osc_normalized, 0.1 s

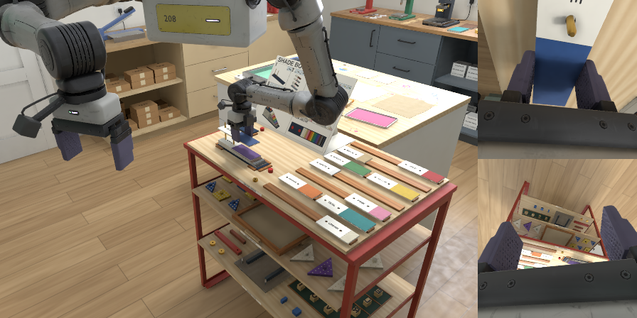R 594 57 438, 0 0 -100, 0 -100 0, 94. L -170 35 96, 1 0 -100, -84 54 -1, 49. Base. Camera 1046 479 757, -81 -31 -51, -34 94 -3

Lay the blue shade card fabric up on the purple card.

[0.000, 0.000, 0.000, 0.000, 0.000, 0.000, -1.00, 0.000, -0.001, -0.076, 0.000, 0.000, 0.000, 0.17, 0.000, 0.000, 0.000]
